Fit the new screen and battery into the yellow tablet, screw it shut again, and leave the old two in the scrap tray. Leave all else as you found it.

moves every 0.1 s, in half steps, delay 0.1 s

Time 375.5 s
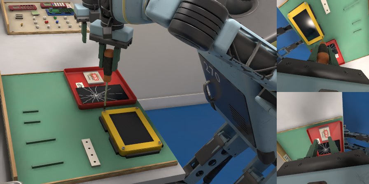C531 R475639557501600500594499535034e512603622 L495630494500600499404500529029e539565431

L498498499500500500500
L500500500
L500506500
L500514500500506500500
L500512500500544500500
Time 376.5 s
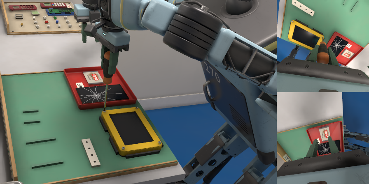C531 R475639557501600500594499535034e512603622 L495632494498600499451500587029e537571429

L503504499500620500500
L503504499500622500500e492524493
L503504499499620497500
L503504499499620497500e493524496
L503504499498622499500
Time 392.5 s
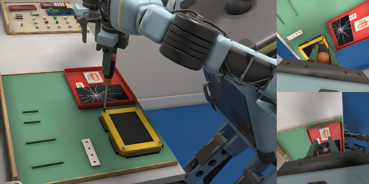C531 R475639557501600500594499535034e512603622 L496633494498600501539500592029e536575427

L501504498499612497500
L503504499498612499500e494520499
L503504499498612499500
L503504499498612499500e495518502
L501504498498612499500
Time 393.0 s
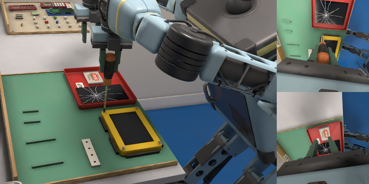C531 R475639557501600500594499535034e512603622 L496633494499600502599501512029e534580425

L501504498498614499500e495520502
L501504498498614499500
L501504498498612499500e497514501
L501504498498612499500
L501504498498606499500e498508504
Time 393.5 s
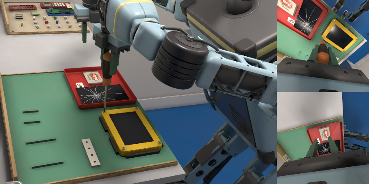C531 R475639557501600500594499535034e512603622 L496632494500600501560501420029e533585425

L501504498498568499500
hold
L501504498498506499500
hold
hold
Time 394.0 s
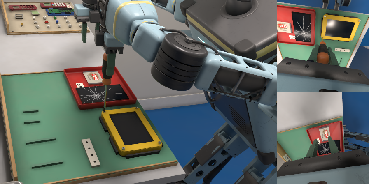C531 R475639557501600500594499535034e512603622 L496632494500600501524501403029e533586426

L500502500498492499500
L500500500498484499500
L500488500498486499500
L501476498498486499500
L503470495500452500500
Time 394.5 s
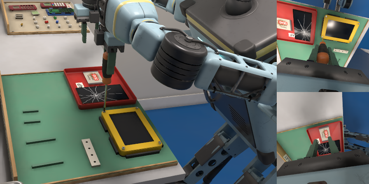C531 R475639557501600500594499535034e512603622 L496631494501600500532500405029e533586426

L506474489500412500500e508476489
L509484480500392500500e512474477
L514494471500388500500e515474467
L517500461501388498500e517484457
L519498453501388498500e521480452
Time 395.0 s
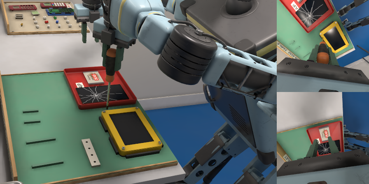C531 R475639557501600500594499535034e512603622 L498627489500600501593500462029e535580421

L520502447498386499500e526480448
L522500446498388499500e530476450
L524500443498386499500e533476447
L523500442501388498500e536474451
L522500443501388498500
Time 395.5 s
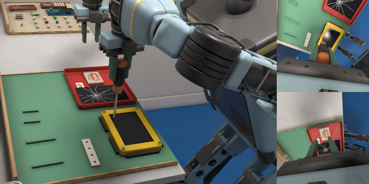C531 R475639557501600500594499535034e512603622 L504627474499600501578500563029e542574408

L521502445498388499500
L521502450498386499500e537474466
L518502455498386499500e536472472
L513502464500386500500e531474481
L510504474500388500500e525476488
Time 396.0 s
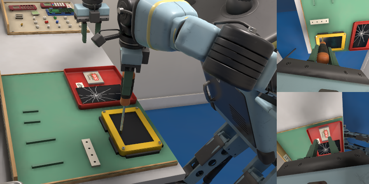C531 R475639557501600500594499535034e512603622 L509628460499600499484500599029e552567397

L507504483499388497500e519474499
L503502490500396500500e514472508
L502502496500436500500
L500500500500478500500
L500502500500496500500
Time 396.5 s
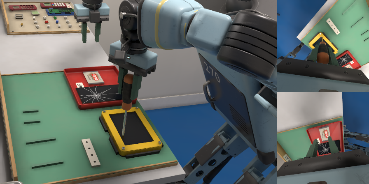C531 R475639557501600500594499535034e512603622 L510628457499600499417500556029e557561396

L500500500
hold
L501498498
L505502482
L509504466
L507506470
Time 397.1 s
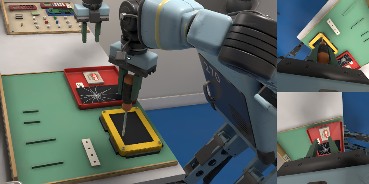C531 R475639557501600500594499535034e512603622 L510629455499600499417500556029e558561395

L503506486
L501510498
L500514500500506500500
L500510500500546500500
L500504500500588500500e494520490
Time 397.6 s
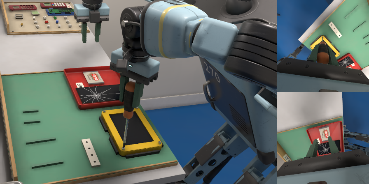C531 R475639557501600500594499535034e512603622 L511631451499600499417500556029e559563392

L502502501500606500500
L502500501500610500500
L502500501500610500500e494526490
L503500499500610500500
L503500499500612500500e496522491
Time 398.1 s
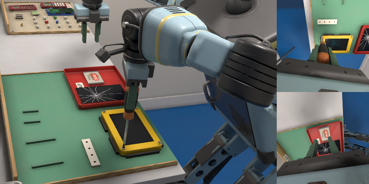C531 R475639557501600500594499535034e512603622 L511632451498600500497500600029e558570389

L501500498501612498500
L500500500501610498500
L502502501500612500500e493522496
L502502501500612500500
L503500499500610500500
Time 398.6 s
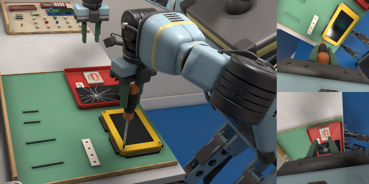C531 R475639557501600500594499535034e512603622 L512632451499600502585500553029e556577386

L501500498500610500500e491522500
L501500498501612498500
L501500498498612499500e491514504
L502500501498612499500
L501500498500612500500e491516504
